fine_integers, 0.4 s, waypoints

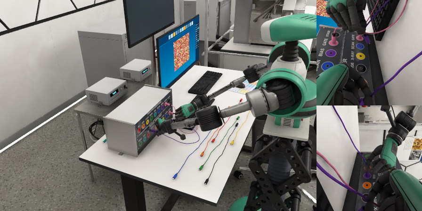R 599 -73 69, 81 20 -56, -4 96 28, 0, tips 18 40 107, 20 54 108, 7 45 65, -10 42 58, -21 41 52. L 645 83 56, 65 -1 -76, -16 98 -15, 0, tips 17 -41 105, 20 -51 107, 7 -45 62, -10 -43 56, -21 -42 51. Base. Camera -36 1357 1031, 41 -78 -48, -90 -43 -6
59897,-7254,6898,1185,21757,3363,0,1769,4015,10651,1954,5353,10804,655,4492,6452,-970,4188,5758,-2134,4069,5211,64518,8324,5619,-2637,24193,-1117,0,1710,-4083,10524,1961,-5052,10679,681,-4496,6240,-976,-4267,5592,-2146,-4173,5070,0,0,0

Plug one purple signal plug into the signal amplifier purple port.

60170,-7292,6690,1193,21788,3368,0,1844,4390,10445,1993,4997,10594,667,4492,6427,-980,4185,5752,-2101,4070,5225,64833,8233,5378,-2623,24193,-1120,23,2310,-6878,8177,2570,-2540,8349,678,-4496,6226,-988,-4283,5575,-2133,-4151,5098,28,-4,-7
